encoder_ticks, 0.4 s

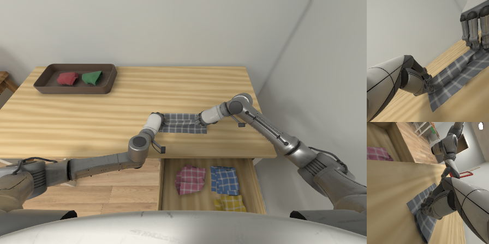R joints 24 35 -37 104 75 -63 -76, 559 -95 856, 33 23 -92, -35 93 11, 0, tips 17 42 135, 26 54 136, 7 54 137, -11 52 131. L joints 24 42 -74 103 -44 -52 100, 564 104 862, 52 -14 -84, -82 21 -54, 0, tips 17 -44 135, 26 -56 136, 7 -53 136, -11 -51 131. Torso joints 834. Base. Head 0 56. Camera 126 0 1520, 56 0 -83, 0 -100 0
2326,2442,1627,3236,2901,1326,1183,0,17,42,135,26,54,136,7,54,137,-11,52,131,2320,2530,1203,3225,1548,1455,3188,0,17,-44,135,26,-56,136,7,-53,136,-11,-51,131,834,0,0,2048,2049,2684

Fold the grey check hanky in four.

2318,2442,1627,3237,2896,1335,1177,0,19,58,129,23,43,131,6,47,133,-11,52,131,2313,2529,1206,3216,1525,1465,3202,0,20,-62,129,23,-47,132,6,-47,133,-11,-52,132,834,0,0,2048,2049,2684
